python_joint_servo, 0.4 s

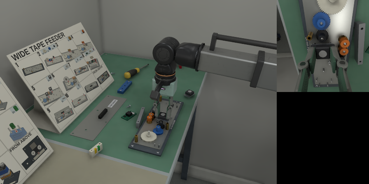R joints 3 93 119 128 0 -92 -93, 756 -45 55, 0 -1 -100, 100 -1 0, 27. Torso joints 580. Base. Camera 578 673 561, 30 -81 -50, -94 -35 0
arm.servo_j([0.061, 1.617, 0.119, 0.128, -0.006, -1.614, -1.620])
arm.gripper.move(0.027)
torso.move(0.580)
base.move(0.000, 0.000, 0.000)

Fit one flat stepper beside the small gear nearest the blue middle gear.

arm.servo_j([0.063, 1.605, 0.118, 0.127, 0.005, -1.598, -1.622])
arm.gripper.move(0.019)
